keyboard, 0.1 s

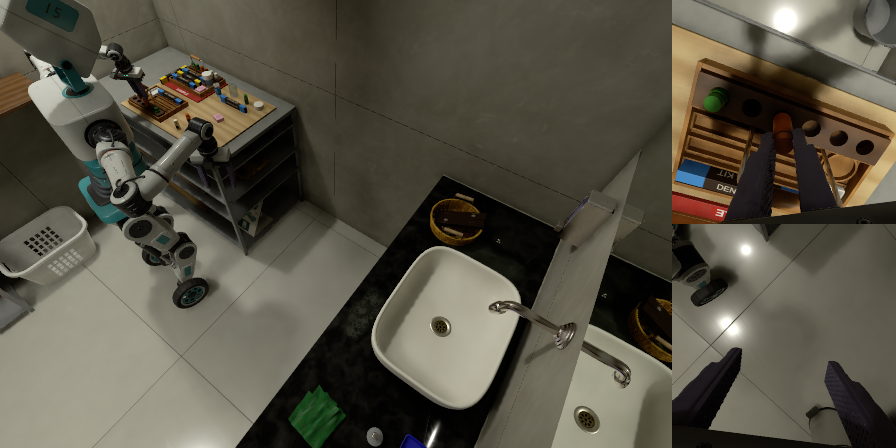R -423 974 906, 0 100 0, 100 0 2, 87. L -994 1075 1623, 2 98 17, -99 0 11, 18. Base. Camera 2007, 1 80 60, 100 -1 0

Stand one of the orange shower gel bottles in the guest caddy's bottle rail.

L> a1 f7 x2
